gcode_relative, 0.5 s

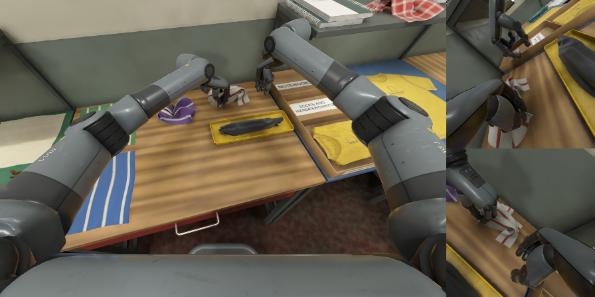R 720 -165 874, -28 -3 -96, 90 34 -27, 27, tips 17 25 124, 25 69 124, 6 69 124, -13 40 66. L 724 8 811, 4 -4 -100, -56 83 -5, 0, tips 17 -43 122, 24 -57 124, 6 -53 122, -14 -43 57. Base. Head 0 55. Camera 123 0 1305, 57 0 -82, 0 -100 0

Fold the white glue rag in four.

T1 G91 G1 X0.0 Y0.0 Z0.0 A0.0 B0.0 C0.0 S27.6
T2 G91 G1 X-16.1 Y33.0 Z19.0 A1.6 B1.4 C-5.5 S0.0
T2 M100 (thumb) 0.1 -1.0 -0.7
